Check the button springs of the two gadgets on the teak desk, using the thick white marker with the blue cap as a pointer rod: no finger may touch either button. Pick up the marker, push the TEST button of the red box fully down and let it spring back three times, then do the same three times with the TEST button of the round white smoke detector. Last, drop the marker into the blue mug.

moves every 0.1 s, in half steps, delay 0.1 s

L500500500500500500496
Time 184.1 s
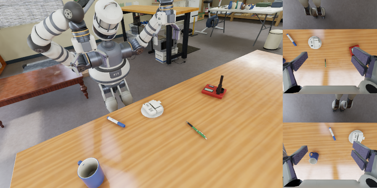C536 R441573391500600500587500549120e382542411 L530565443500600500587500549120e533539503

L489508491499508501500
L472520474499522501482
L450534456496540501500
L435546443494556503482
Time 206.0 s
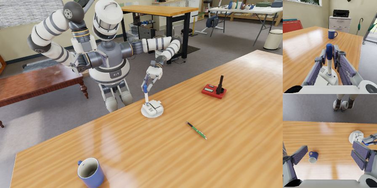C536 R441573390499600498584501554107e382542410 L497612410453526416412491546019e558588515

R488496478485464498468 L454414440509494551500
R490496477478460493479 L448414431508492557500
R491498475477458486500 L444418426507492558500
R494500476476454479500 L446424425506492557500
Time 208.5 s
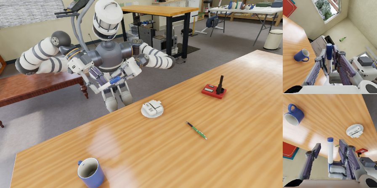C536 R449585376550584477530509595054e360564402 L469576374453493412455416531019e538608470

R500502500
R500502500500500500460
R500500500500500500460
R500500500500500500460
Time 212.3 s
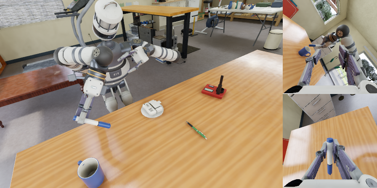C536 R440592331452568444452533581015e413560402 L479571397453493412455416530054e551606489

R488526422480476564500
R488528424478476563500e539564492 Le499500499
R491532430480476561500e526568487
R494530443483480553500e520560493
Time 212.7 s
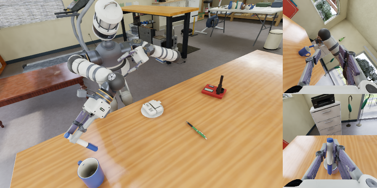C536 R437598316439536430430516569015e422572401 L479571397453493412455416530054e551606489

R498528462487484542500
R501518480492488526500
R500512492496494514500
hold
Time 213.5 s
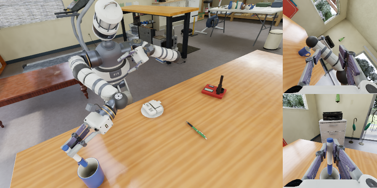C536 R437602311439518423422504563015e423579400 L479571397453493412455416530054e551606489

R503524500
R503538500
R503546500
R503560500
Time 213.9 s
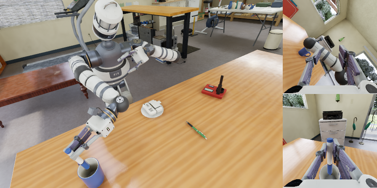C536 R437609311439518423422504563015e425583400 L479571397453493412455416530054e551606489

R501570499
R500570500
R500558500
R501542501
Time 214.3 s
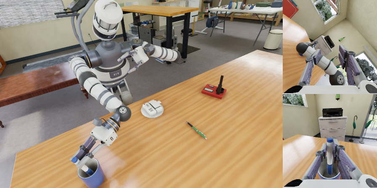C536 R437622311439518423422504563015e427592401 L479571397453493412455416530054e551606489

R501528501
hold
hold
R500500500
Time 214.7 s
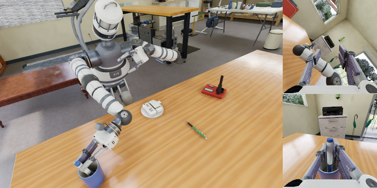C536 R438625311439518423422504563015e428595401 L479571397453493412455416530054e551606489

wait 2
R500500500500500500540
R500500500500500500540
R500500500500500500540
R500500500500500500540
R500500500500500500540
R500500500500500500539
hold
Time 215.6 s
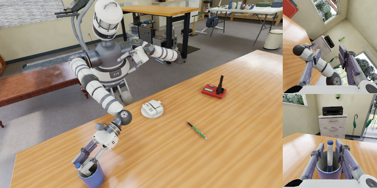C536 R438625311439518423422504563055e428595401 L479571397453493412455416530054e551606489

hold
hold
hold
R507490507
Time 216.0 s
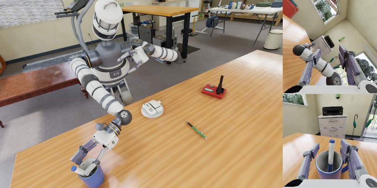C536 R438625311439518423422504563064e428595401 L479571397453493412455416530054e551606489

R517472522
R525444534e490444495
R528422537e492436500
R524414530e496440504
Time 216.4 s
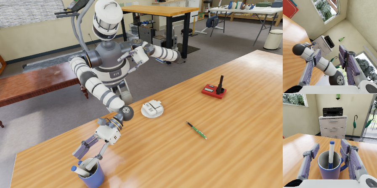C536 R441618316439518423422504562064e427585401 L479571397453493412455416530054e551606489

R517424522
R509450513
R503474506
hold
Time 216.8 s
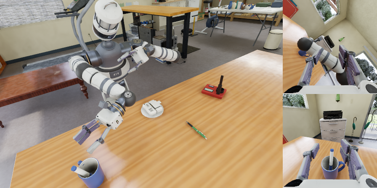C536 R445605320439518423422504563064e426577402 L479571397453493412455416530054e551606489

hold
hold
hold
hold
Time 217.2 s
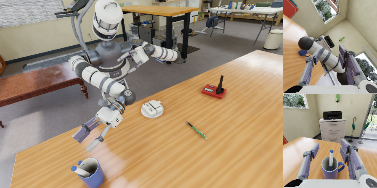C536 R444605320439518423422504563064e426577402 L479571397453493412455416530054e551606489

hold
hold
hold
hold
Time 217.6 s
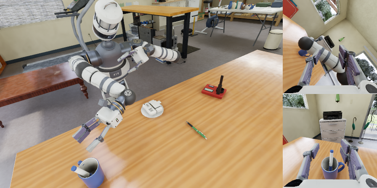C536 R444605320439518423422504563064e426577402 L479571397453493412455416530054e551606489

done
